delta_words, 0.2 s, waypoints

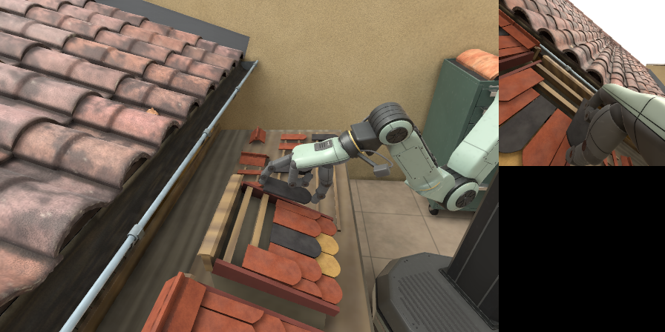R 75 443 524, -32 95 6, -94 -32 14, 72, tips 19 8 149, 27 50 76, 5 147 146, -13 45 71. Base. Camera 1468, -6 55 83, 99 10 0

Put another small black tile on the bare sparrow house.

R left 6 up 8 near 49 ccw 1 tipleft 1 close 15t500507500i500500500m501494502r500500500
